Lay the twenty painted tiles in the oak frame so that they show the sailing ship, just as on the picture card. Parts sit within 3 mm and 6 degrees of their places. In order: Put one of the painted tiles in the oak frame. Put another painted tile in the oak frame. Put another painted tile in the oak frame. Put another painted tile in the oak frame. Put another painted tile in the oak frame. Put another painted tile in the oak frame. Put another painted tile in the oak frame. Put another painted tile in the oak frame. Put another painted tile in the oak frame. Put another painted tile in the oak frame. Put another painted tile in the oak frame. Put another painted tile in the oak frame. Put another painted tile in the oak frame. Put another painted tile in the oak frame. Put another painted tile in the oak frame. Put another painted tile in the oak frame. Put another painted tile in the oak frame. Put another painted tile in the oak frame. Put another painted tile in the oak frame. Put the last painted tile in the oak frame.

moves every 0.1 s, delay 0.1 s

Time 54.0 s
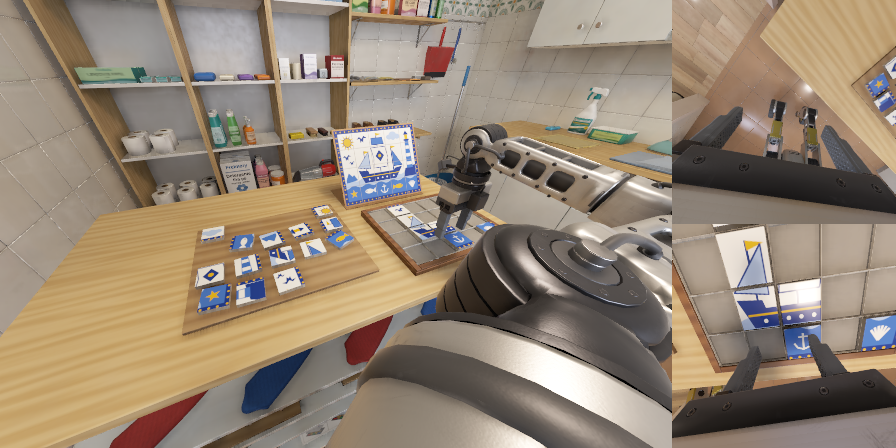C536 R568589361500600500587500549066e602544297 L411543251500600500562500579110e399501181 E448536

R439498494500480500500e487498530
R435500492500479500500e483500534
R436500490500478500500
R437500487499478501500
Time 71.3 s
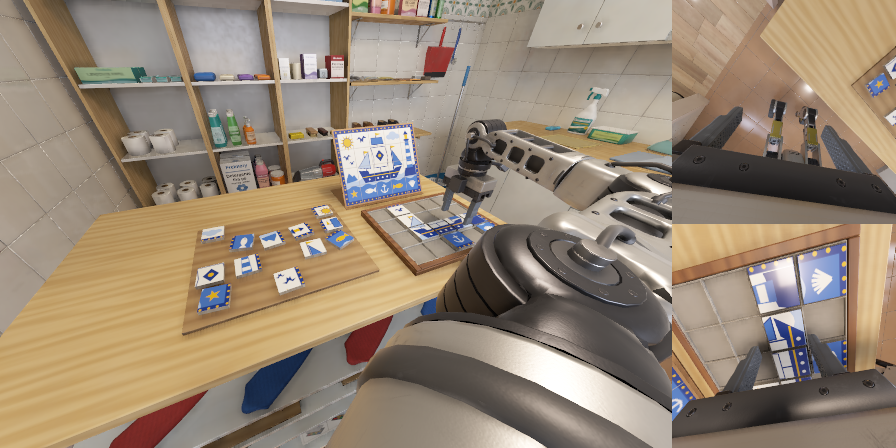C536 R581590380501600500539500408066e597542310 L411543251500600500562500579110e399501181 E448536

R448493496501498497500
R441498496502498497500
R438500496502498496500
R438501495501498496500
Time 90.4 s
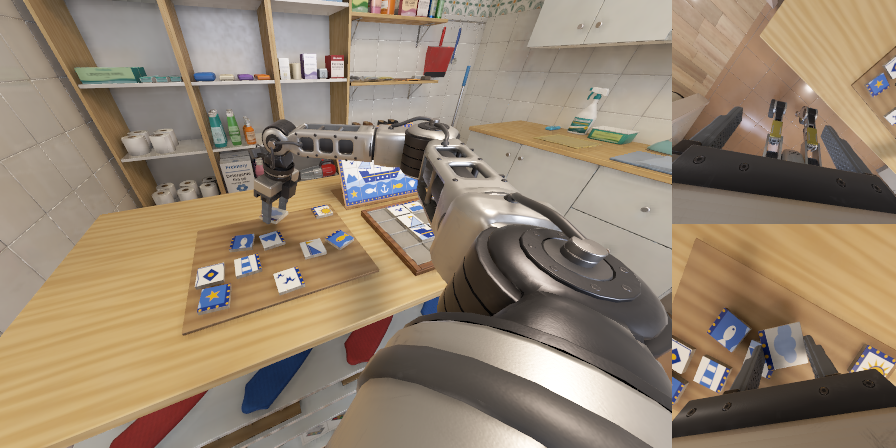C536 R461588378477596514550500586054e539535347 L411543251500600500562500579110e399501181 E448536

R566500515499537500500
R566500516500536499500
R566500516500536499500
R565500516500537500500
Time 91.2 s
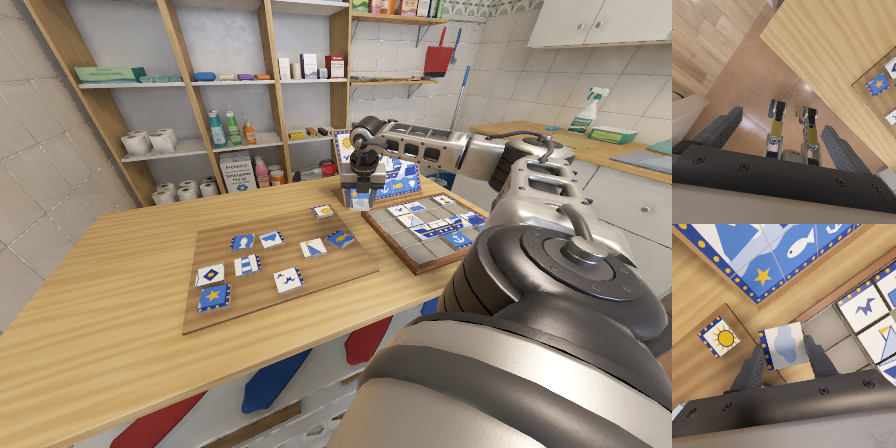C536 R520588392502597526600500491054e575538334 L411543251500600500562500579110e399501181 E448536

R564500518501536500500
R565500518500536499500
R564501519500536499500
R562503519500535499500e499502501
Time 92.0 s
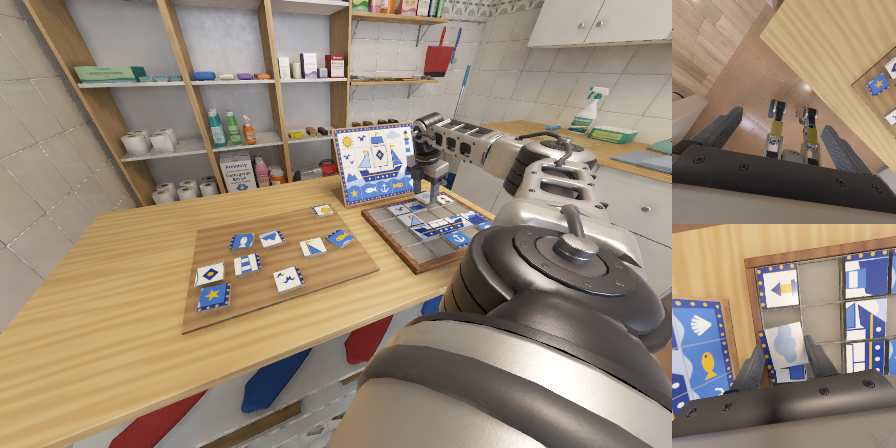C536 R572590407523597511545500411054e579538331 L411542251500600500562500579110e399500181 E448536

R509503504500506499500
R502501502
hold
hold
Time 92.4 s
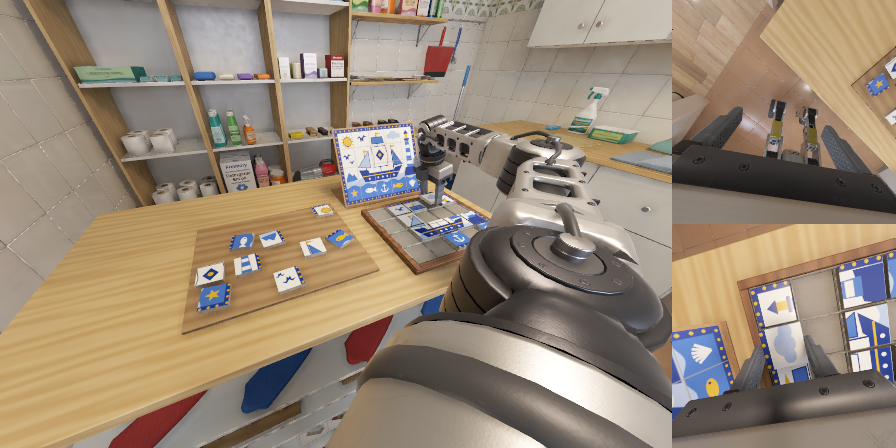C536 R576592408525596510537500407054e577538332 L411542251500600500562500579110e399500181 E448536

hold
R498500501
R497501501
R497504501
R499507500
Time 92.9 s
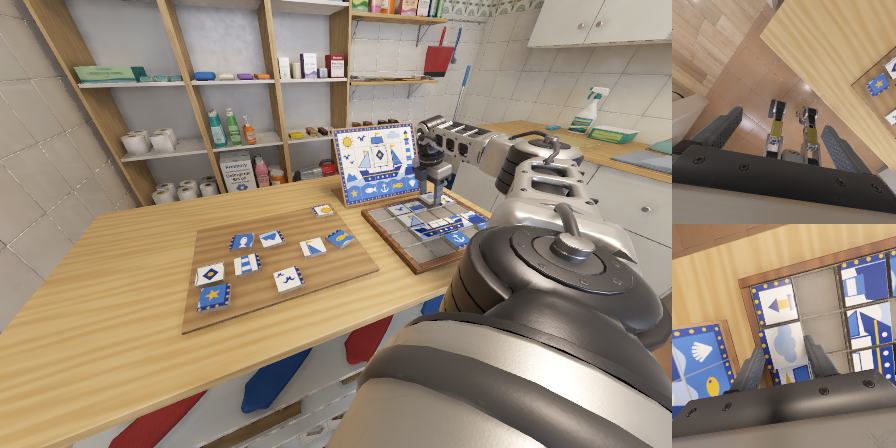C536 R575592408525596510538500407054e577538333 L411542251500600500562500579110e399500181 E448536

R500507500
R500505500
R500503500
R500502500500500500512
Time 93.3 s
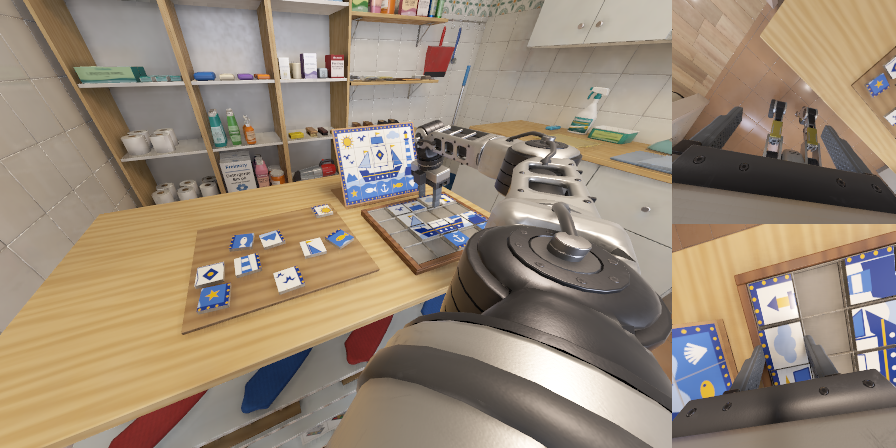C536 R575595408525596510538500407054e577538333 L411542251500600500562500579110e399500181 E448536

hold
R500501500
hold
R500500500
R500495500
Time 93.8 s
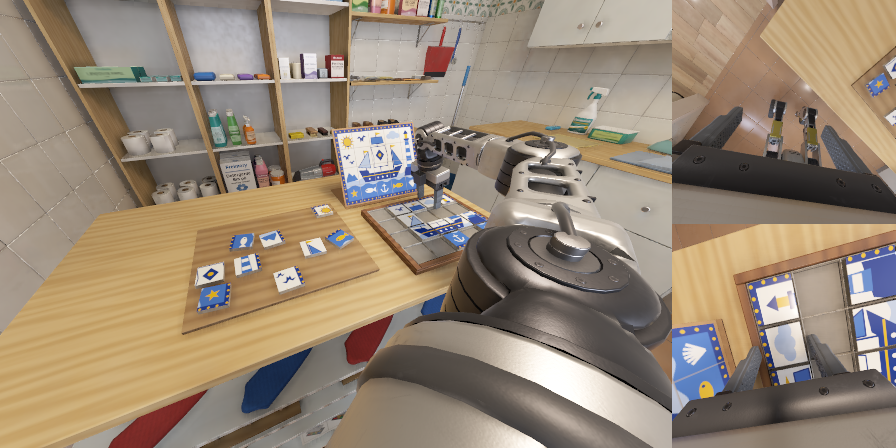C536 R575595409525596510538500407066e577538333 L411542251500600500562500579110e399500181 E448536

R499490499
R496486492
R490485484500500501500
R482487474499500503500
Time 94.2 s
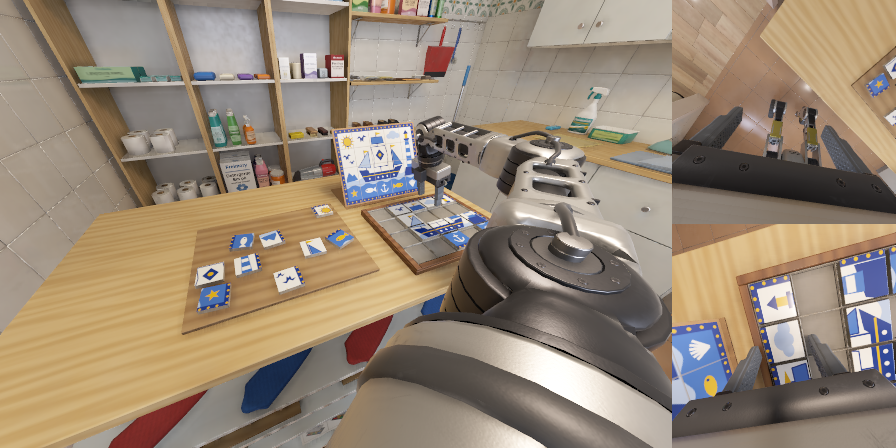C536 R574591407525596510538500407066e578538332 L411542251500600500562500579110e399500181 E448536

R474491464499500503500
R463495456498500504500
R454499453497500505500e514502487
R447501457497500505500e504503496
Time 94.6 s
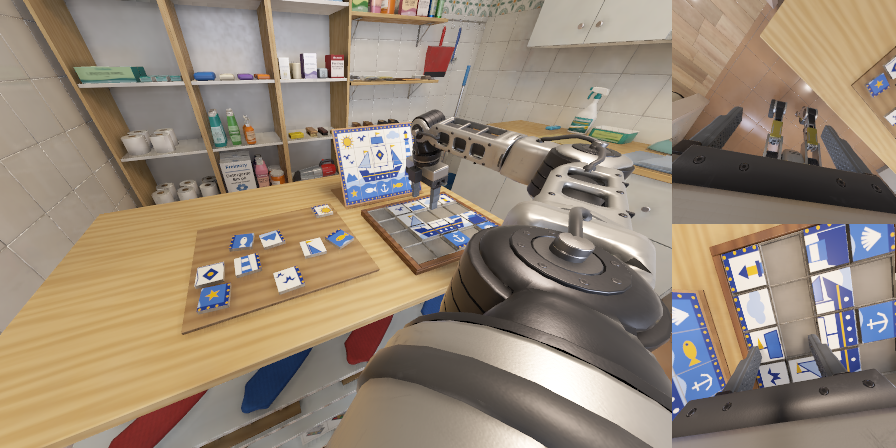C536 R562587392520598509538501407066e586537324 L411542251500600500562500579110e399500181 E448536

R441501464497500505500e495501506
R436501476497500505500e482499518
R432501489497500505500
R431501504497500505500
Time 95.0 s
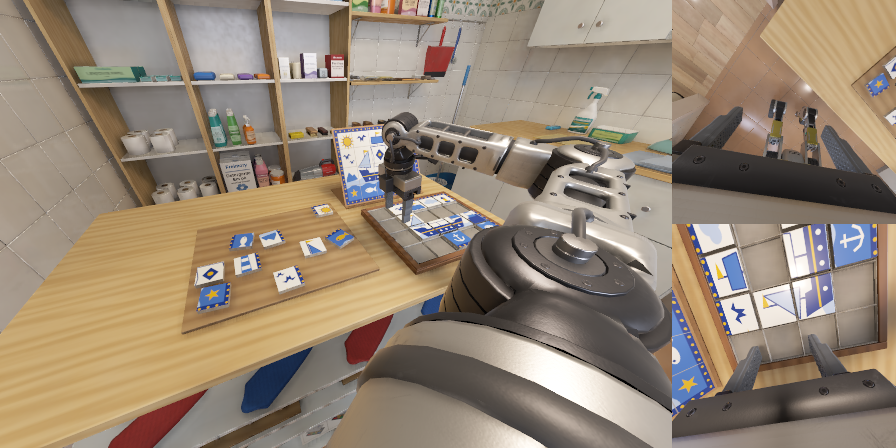C536 R537587377513599506538501407066e584538326 L411542251500600500562500579110e399500182 E448536

R434501517498500505500
R438504529498500505500e447498530
R443507535498499505500e443497526 Le500498500
R452510536499499505500e446499519
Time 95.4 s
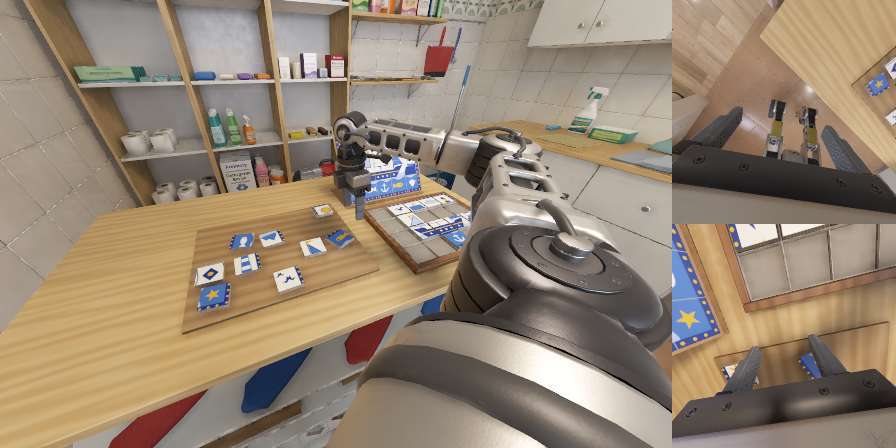C536 R508588383506600502538500407066e564537341 L411542251500600500562500579110e399500181 E448536

R462511534500500504500e452501513
R474509526500500503500
R484506518
R493503510500500501500
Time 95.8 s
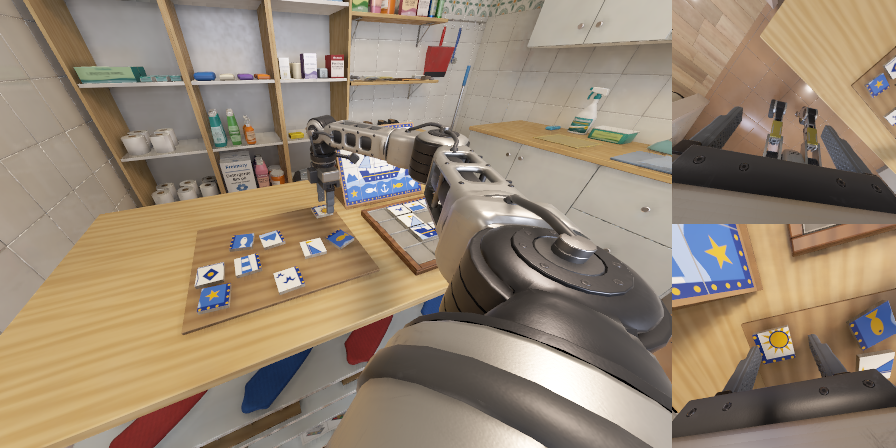C536 R491592397501600500538500408066e542537347 L411542251500600500562500579110e399500181 E448536

R498501503
hold
hold
hold
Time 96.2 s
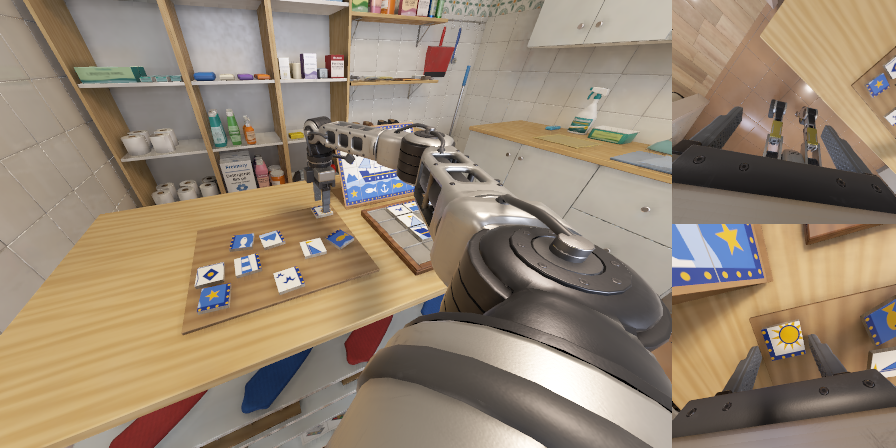C536 R489593399500600500538500408066e538538347 L411543251500600500562500579110e399500181 E448536

hold
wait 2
R501500501
hold
hold
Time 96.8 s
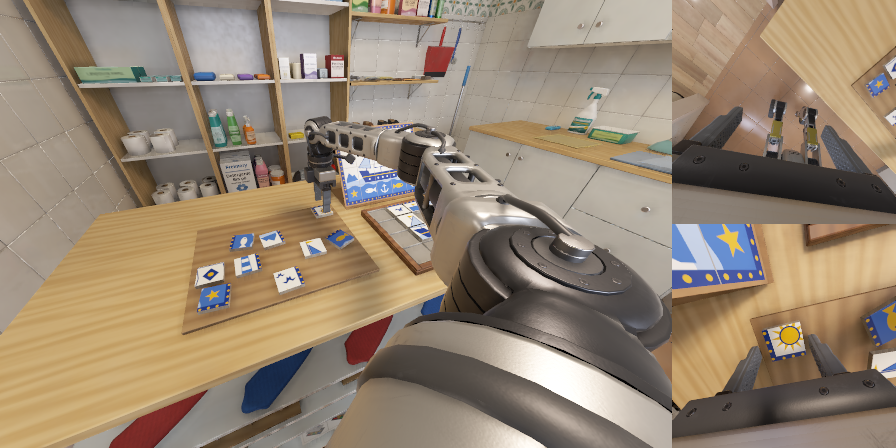C536 R489593399500600500538500408066e539538347 L411543251500600500562500579110e399500181 E448536

hold
R499508499500499500500
R498515498500498500500
R499514499
R500508500500499500479
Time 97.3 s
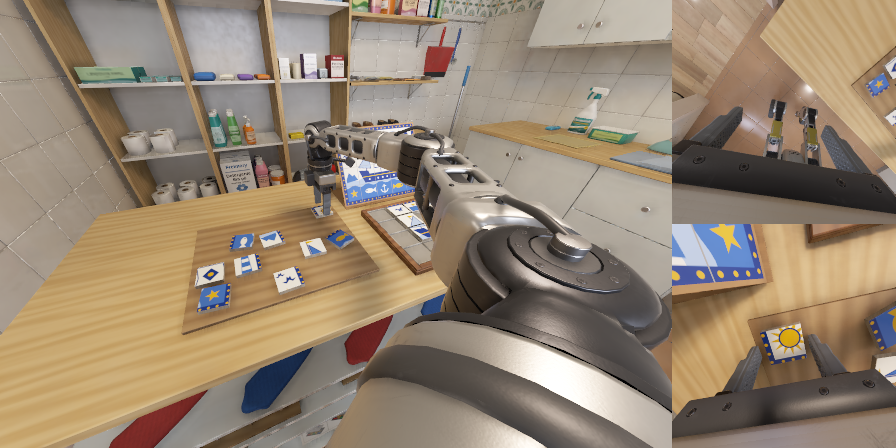C536 R489596399500600500540500408066e538539347 L411543251500600500562500579110e399500181 E448536

hold
hold
hold
R500499500
R500495500
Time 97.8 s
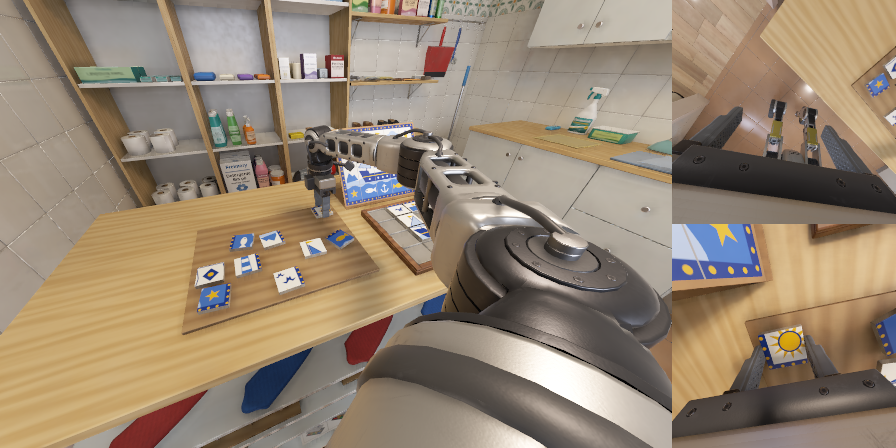C536 R489598399500600500541500409054e538540347 L411543251500600500562500579110e399500181 E448536

R501489499
R505486494
R511484488
R519484482500501500500
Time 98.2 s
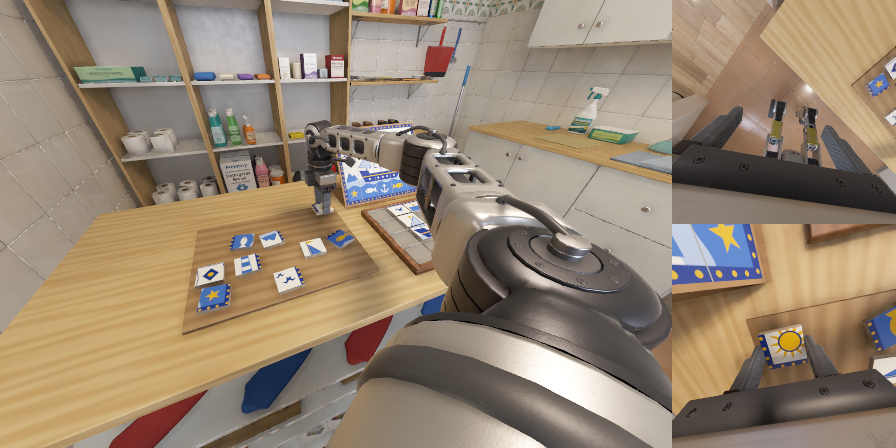C536 R489594398500600500541500409054e541538347 L411543251500600500562500579110e399500181 E448536

R528485477
R540489476
R549494479
R554499489499501500500
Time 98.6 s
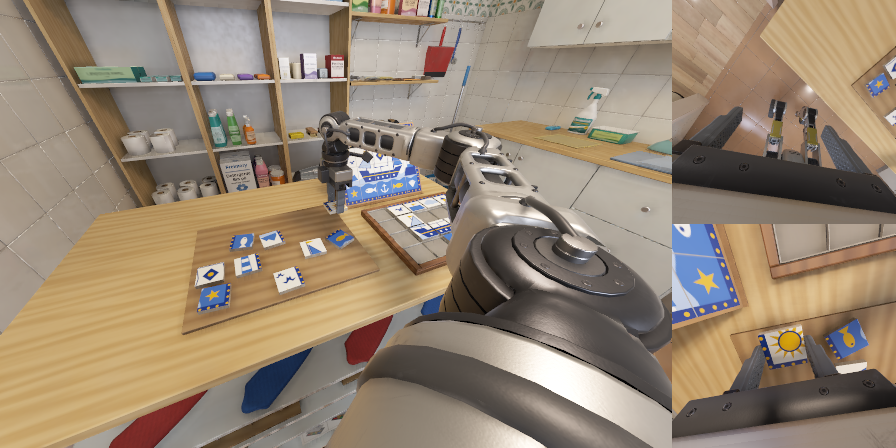C536 R502588389500600501540501408054e558537343 L411543251500600500562500579110e399500181 E448536

R555503500
R548507508
R539509513500501500500
R528507512
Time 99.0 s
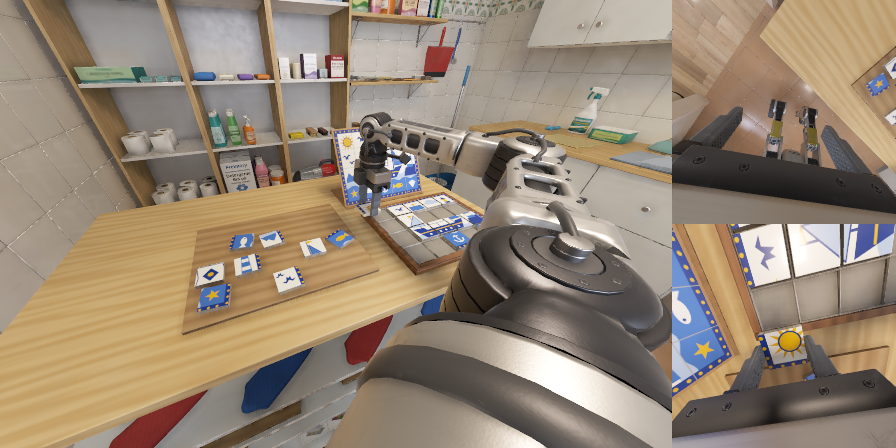C536 R525589388500600500539500408054e574537335 L411543251500600500562500579110e399500181 E448536

R518505509
R509503505
hold
hold
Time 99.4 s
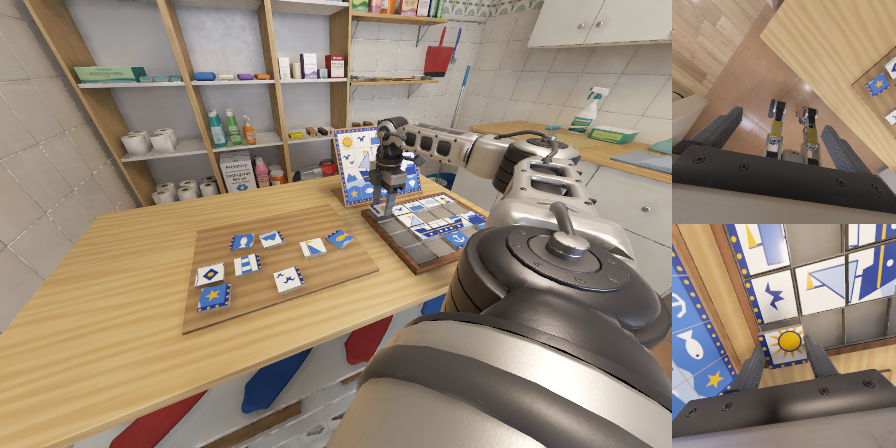C536 R534592392500600500538500408054e576537333 L411543251500600500562500579110e399500181 E448536

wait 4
R499499500
hold
hold
hold
R500505500
